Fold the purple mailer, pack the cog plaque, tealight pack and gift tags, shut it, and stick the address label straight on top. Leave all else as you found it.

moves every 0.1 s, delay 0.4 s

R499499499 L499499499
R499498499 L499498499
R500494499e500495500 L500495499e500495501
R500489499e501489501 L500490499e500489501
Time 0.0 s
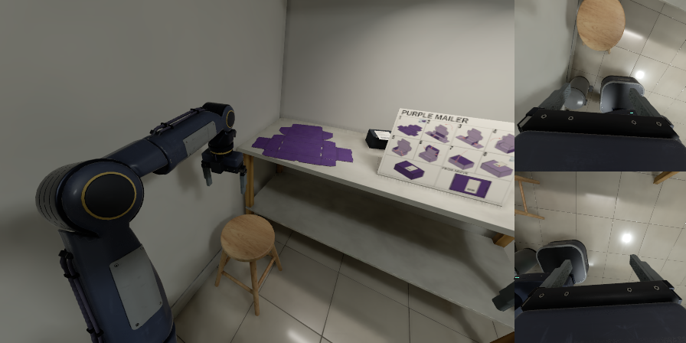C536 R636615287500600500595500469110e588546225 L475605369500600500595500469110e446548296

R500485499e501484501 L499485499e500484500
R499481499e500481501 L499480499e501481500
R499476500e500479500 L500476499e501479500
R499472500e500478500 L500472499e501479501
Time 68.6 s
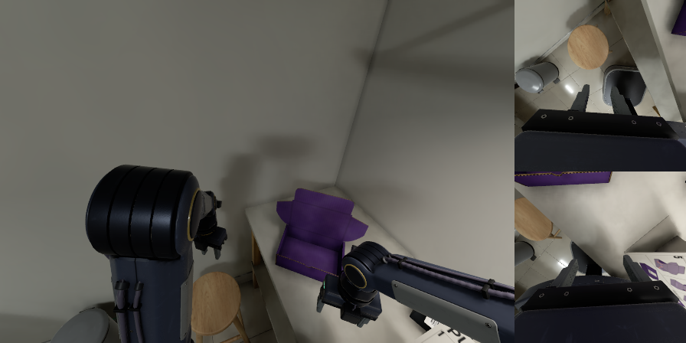C536 R553650298500600501595500469085e586546243 L462655342499600500595501468039e472544286

R521498506500498500500
R543496513500496500500
R554496516500496500500
R553496515500496500500
R553496514500495500500
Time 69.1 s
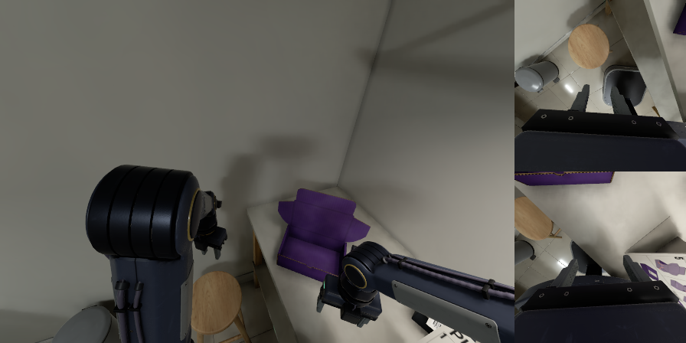C536 R553650298500600501595500469085e586546243 L462655342499600500595501468039e472544285

R553497512500494499500
R552499508500494499500
R555500504500493499500
R555502500501492500500
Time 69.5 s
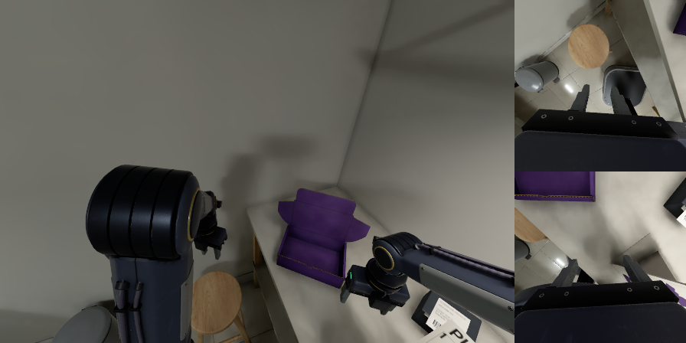C536 R572648305500600500597500474085e589547241 L462655342499600500595501468039e472544285

R555504495500491500500
R553506490500490499500
R552507486500489499500
R549509481500489500500
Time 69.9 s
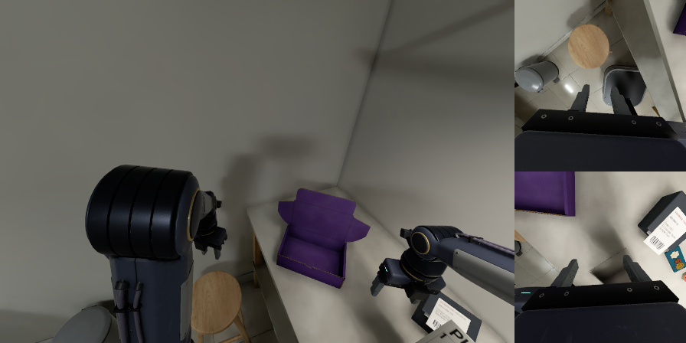C536 R595648309500600500599500483085e593548242 L462655342499600500595501468039e472544285

R547512477500489500500
R544515473501489499500
R542517469501489499500
R537519466500490499500
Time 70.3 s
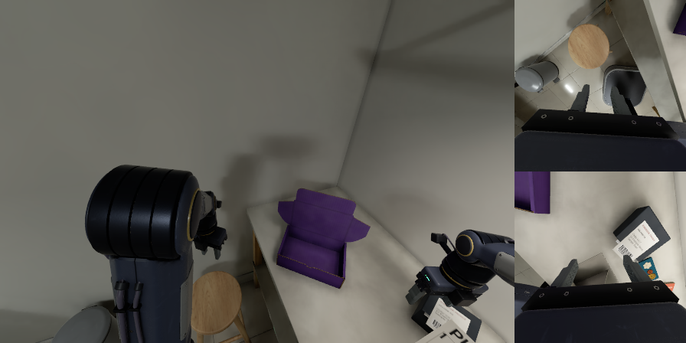C536 R618650306500600500600500498085e597551242 L462655342499600500595501468039e472544285

R534521464500491500500
R532523462500491500500
R529523461500491499500
R528525460500491499500
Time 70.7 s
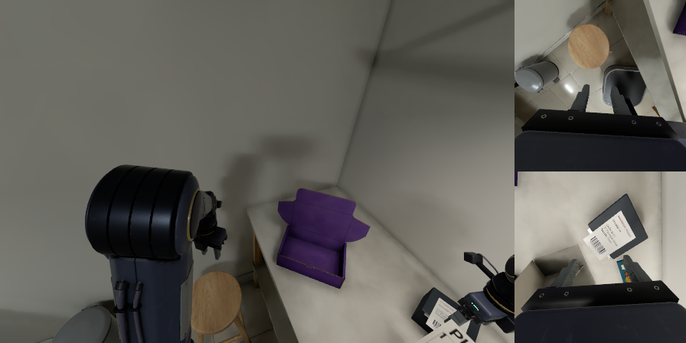C536 R637657295500600501599500514085e603554240 L462655342499600500595501468039e472544285

R526526462500492499500
R521530470500494500500
R514531479500495500500
R507523488
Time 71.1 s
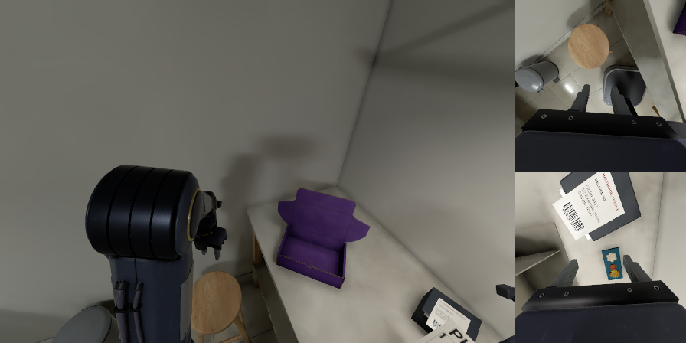C536 R652667280499600500596501527085e608558238 L462655342499600500595501468039e472544285

R503511493
R501503497
hold
hold
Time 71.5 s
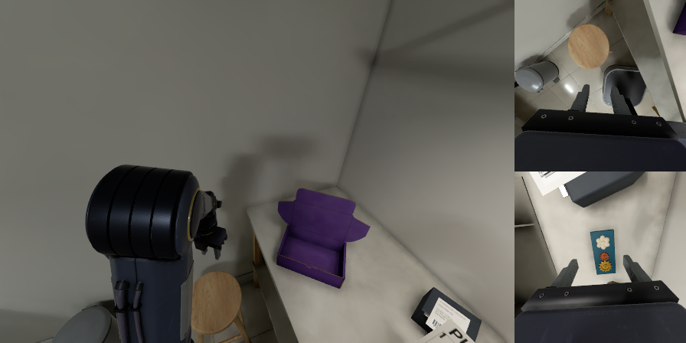C536 R661680267499600500593501536085e616565237 L462655342499600500595501468039e472544285

hold
hold
hold
R498499500
hold
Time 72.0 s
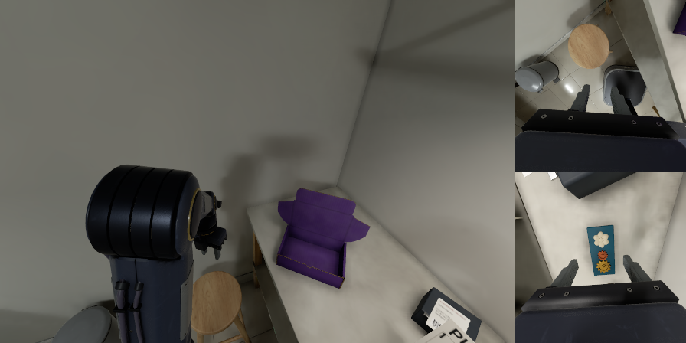C536 R662683266500600500593500537085e618566237 L462655342498600500595501468039e472544285

R498499500
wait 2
R501508499500499500489e506506498
R503517499
R503522498
R501520499
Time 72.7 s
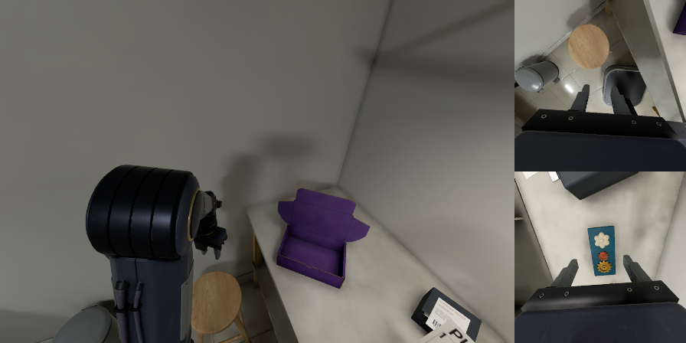C536 R662683266499600500593500537085e618566237 L462655342498600500595501468039e472544285

R500515499500500499500
R499509499
R499504500
hold
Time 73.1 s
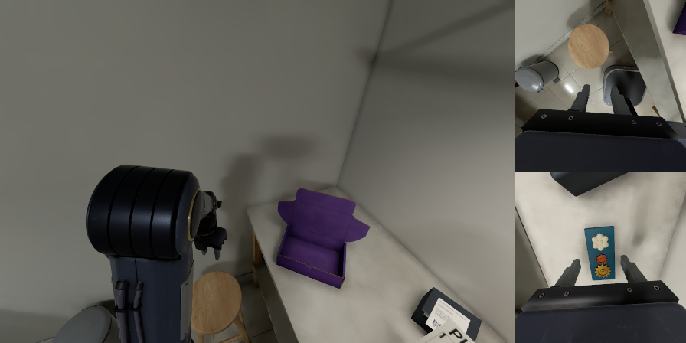C536 R663689266499600500593501538074e621570237 L462655342498600500595501468039e472544285

hold
R499499499500500500467
hold
hold
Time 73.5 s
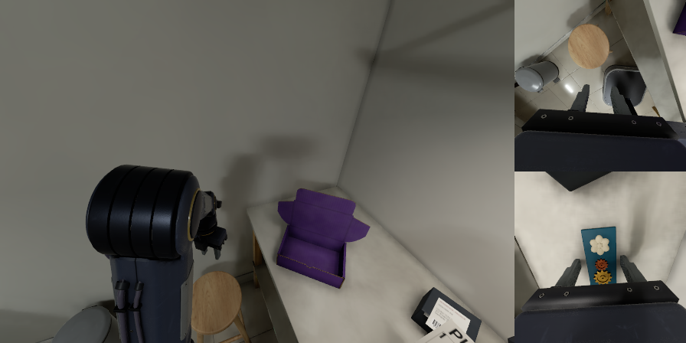C536 R663694266500600500593500538074e624573238 L462655342498600500595501468039e472544285

hold
hold
hold
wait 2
R498476501
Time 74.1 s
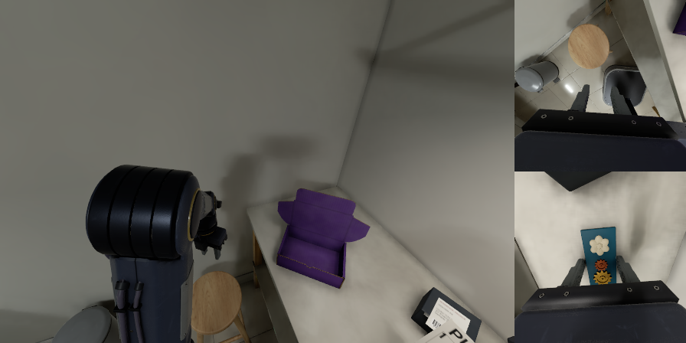C536 R663694266500600500593500538055e624573238 L462655342498600500595501468039e472544285

R498453503
R497443508500502500500
R493446513500504500500
R487451520500506500500
R479456526500509500500
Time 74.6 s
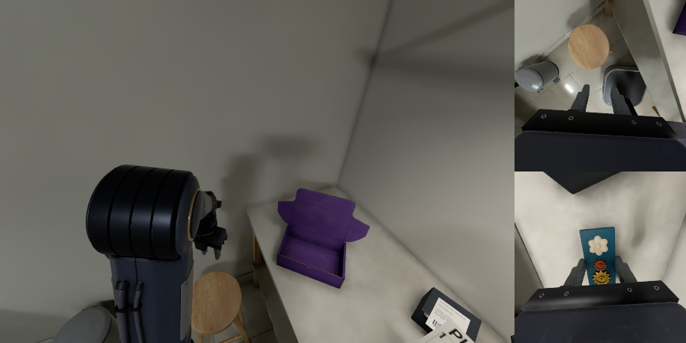C536 R663688266500600500593500538054e622571238 L462655342498600500595501468039e472544285

R469466530500512501500
R463474533500515501500
R460482533500517500500
R457485535500518500500
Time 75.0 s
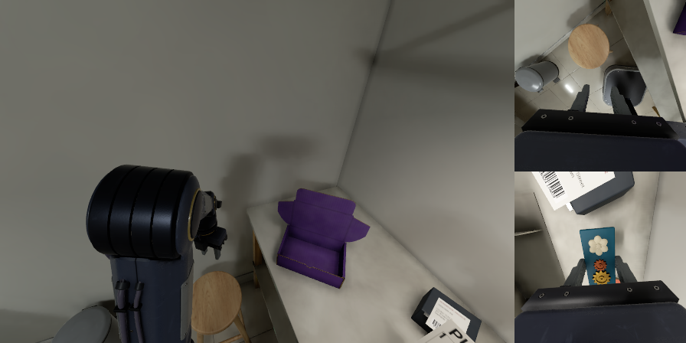C536 R659666273500600500595500531054e611560235 L462655342498600500595501468039e472544285

R456487534500518500500
R456488534500517500500
R456489534500517500500
R457490533500517501500
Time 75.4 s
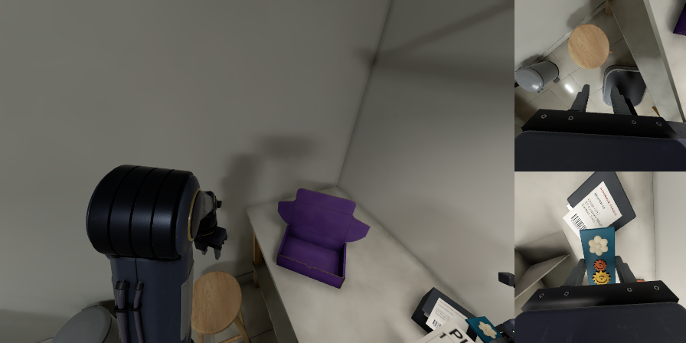C536 R644656287500600500600500509054e603554237 L462655342498600500595501468039e472544285

R457492534500515501500
R457494535501513500500
R456498535501510500500
R457501534500508500500
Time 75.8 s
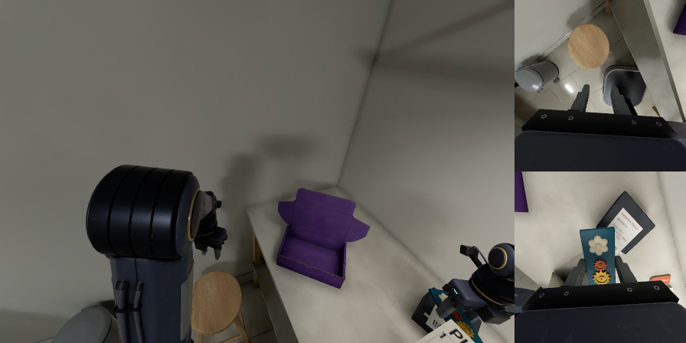C536 R625652301500600500599500484054e599551240 L462655342498600500595501468039e472544285

R457503534500506500500
R456506535500504500500e498509532
R458508534
R458510535
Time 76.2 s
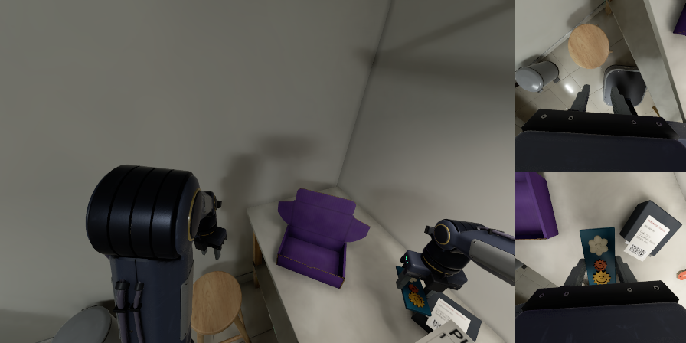C536 R607650316500600500594500467054e597551247 L462655342499600500595501468039e472544285

R458510535
R458510535
R457510535
R458510534
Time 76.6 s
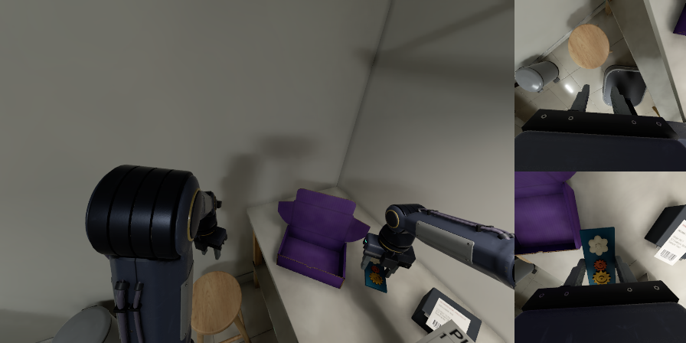C536 R589653330500600499593499462054e595555261 L462655342499600500595501468039e472544285

R458510534
R459510534
R459511534
R460512533
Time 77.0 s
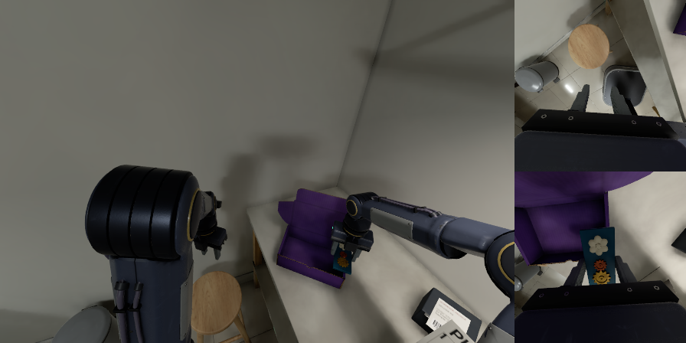C536 R571658345500600499593499462054e588561277 L462655342499600500595501468039e472543285

R464515529
R472517523
R483513515
R491507508
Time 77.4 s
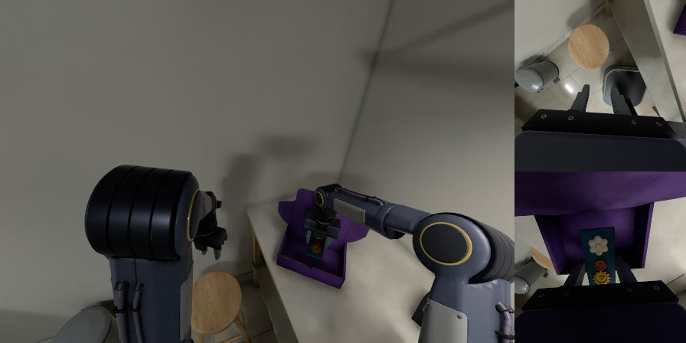C536 R553663360500600499593499463054e578569291 L462655342499600500595501468039e472543285

R497501502
hold
hold
R501500499
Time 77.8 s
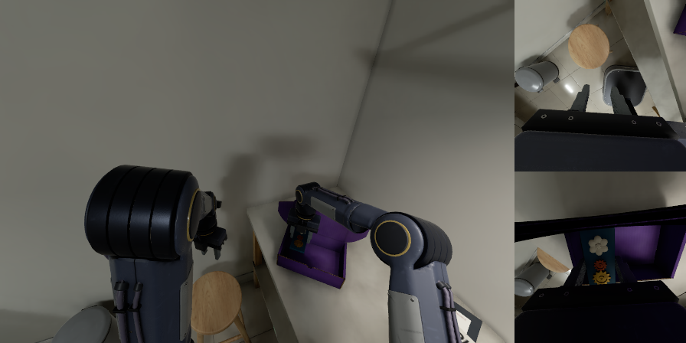C536 R542669369500600499593500463054e568579301 L462655341499600500595501468039e473543284

hold
hold
R501499498
R502499498
hold
